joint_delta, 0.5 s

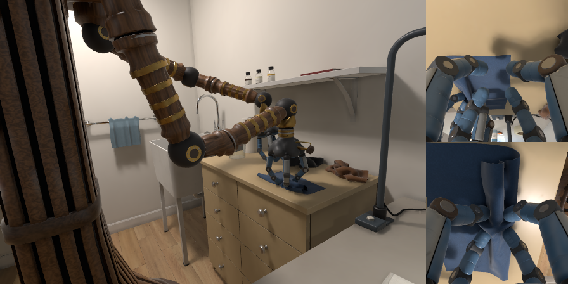R joints -19 15 20 94 -5 -108 -136, 636 -215 169, -1 0 -100, -69 72 0, 34, tips 0 -27 177, 26 0 176, 0 26 176, -26 0 176. L joints 16 72 -105 70 90 -57 -89, 727 -75 219, -4 -30 -95, 78 59 -22, 44, tips 0 32 178, 32 0 179, 0 -31 179, -32 0 179. Torso joints 464. Base. Camera 0 -781 494, 48 86 -18, 86 -50 -7

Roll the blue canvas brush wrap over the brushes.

R497488500515503499512504t500498501i503500502m500502502r497500501 L500500500500500500500501t500500500i500500500m500500500r500500500 B500500500
